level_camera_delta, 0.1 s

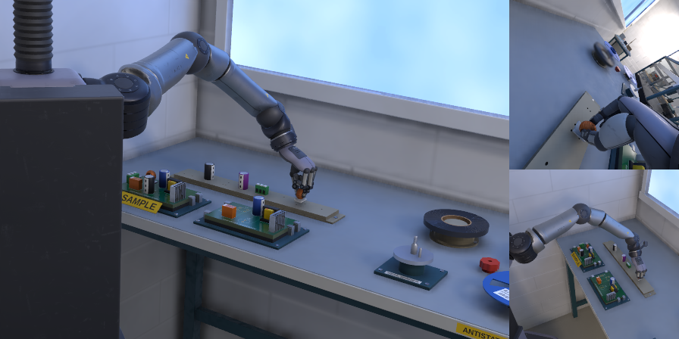R 154 671 1894, 0 100 0, 81 0 -59, 0, tips 13 30 104, 14 44 105, 5 37 60, -8 34 53. Base. Camera 715, 2 31 95, 100 -6 0

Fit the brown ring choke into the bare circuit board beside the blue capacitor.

R478473487500471500500t501510497i502491496m500500497r500500499 B500500500
